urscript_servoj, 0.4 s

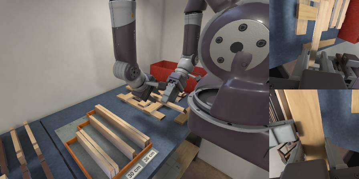R joints -6 20 59 106 101 46 -97, 293 -6 144, 1 71 -71, 1 -71 -71, 46. L joints -2 32 34 115 93 45 -92, 339 23 165, 1 -71 -71, 0 -71 71, 28. Torso joints 854. Base. Camera 31 448 456, 64 -63 -44, -71 -71 -2
servoj([-0.1103, 0.3441, 1.0242, 1.8484, 1.7687, 0.7957, -1.6915]) # right
rq_move(129) # right
servoj([-0.0296, 0.5615, 0.5884, 2.0030, 1.6269, 0.7849, -1.6024]) # left
rq_move(178) # left
set_torso([0.854])
set_base([0.000, 0.000, 0.0000])

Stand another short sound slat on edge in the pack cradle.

servoj([-0.1115, 0.3437, 1.0239, 1.8484, 1.7691, 0.7958, -1.6909]) # right
rq_move(156) # right
servoj([-0.0394, 0.5731, 0.6019, 1.9886, 1.6481, 0.7868, -1.6175]) # left
set_base([0.000, 0.000, 0.0001])
